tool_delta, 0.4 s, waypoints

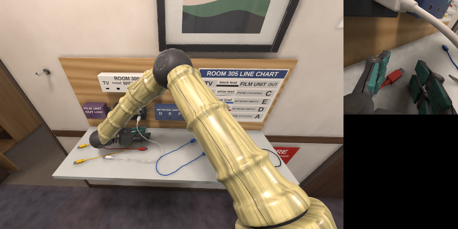R -155 544 560, 79 34 51, 54 0 -84, 48. Head -7 36. Camera 574, 0 59 81, 100 0 0

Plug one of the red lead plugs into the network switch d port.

R499500499500499500490
